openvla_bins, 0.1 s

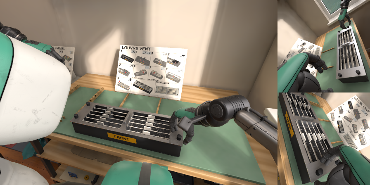R 143 145 507, 0 83 56, -41 -51 76, 45, tips 15 17 125, 23 77 126, 7 77 126, -10 40 64, -21 39 57. L -343 -82 585, 22 82 53, -97 25 1, 46, tips 15 -16 124, 24 -77 125, 6 -77 126, -10 -40 66, -21 -39 59. Base. Camera 499, -1 -85 -52

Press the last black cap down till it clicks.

128 128 128 128 128 128 120 128 128 128 128 128 128 128 128 128 128 128 128 128 128 128 128 128 128 128 128 128 121 128 128 128 128 128 128 128 128 128 128 128 128 128 128 128 128 128 128
